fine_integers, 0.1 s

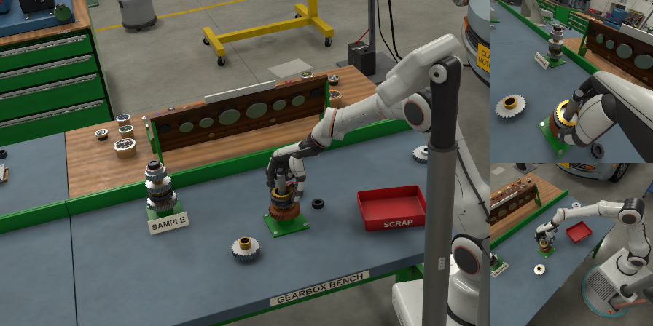R 584 416 118, -22 26 -94, 76 65 0, 47, tips 21 18 177, 20 112 178, 9 62 97, -14 57 87, -30 57 78. Base. Camera -1033 524 1249, 85 0 -53, -8 -99 -12
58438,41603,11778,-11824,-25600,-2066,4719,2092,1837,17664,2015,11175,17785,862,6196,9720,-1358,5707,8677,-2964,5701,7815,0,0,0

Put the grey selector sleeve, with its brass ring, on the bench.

58501,41526,17234,-11822,-25609,-2066,3248,2266,4702,17197,2367,8223,17220,959,6197,9433,-1414,5808,8397,-2963,5785,7605,5,11,3
